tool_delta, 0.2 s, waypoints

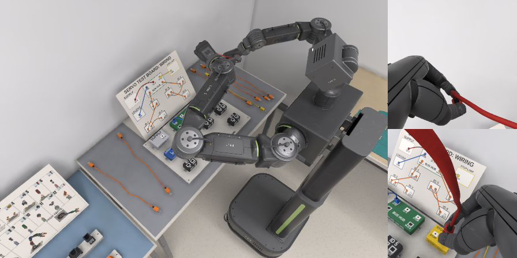R 141 976 990, -20 90 -37, -86 2 50, 2, tips 14 27 104, 14 47 106, 5 38 53, -8 36 47, -18 35 43. L 24 762 884, -18 68 71, 56 67 -49, 2, tips 13 -28 104, 14 -48 105, 5 -38 53, -9 -36 47, -18 -35 43. Base. Camera 2067, -1 84 55, 100 2 0

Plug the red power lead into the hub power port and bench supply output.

R544496517501501496498t502519493i503481492m500500500r500500500l500500500 L543454472513500506498t503480492i504518492m500500500r500501500l500500500 B500500500
